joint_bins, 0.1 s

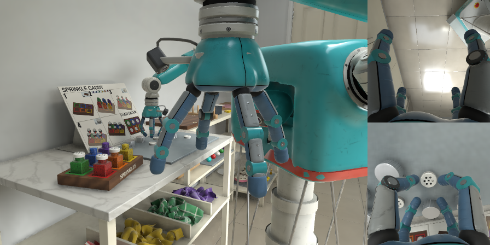R joints 54 108 -78 109 100 -61 27, 323 -551 59, -1 1 -100, 97 -24 -1, 44, tips 0 -29 123, 28 0 123, 0 28 123, -28 0 123. L joints 59 79 -29 113 -80 111 -41, 393 372 240, 0 0 -100, 0 -100 0, 126, tips 0 73 123, 73 0 123, 0 -73 123, -73 0 123. Torso joints 405. Base. Camera 515 646 335, -27 -95 -18, -96 27 1

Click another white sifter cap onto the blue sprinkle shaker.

125 125 126 127 125 132 131 88 128 128 128 128 128 128 128 128 128 128 128 128 128 128 128 128 128 128 128 255 128 128 128 128 128 128 128 128 128 128 128 128 128 128 128 128
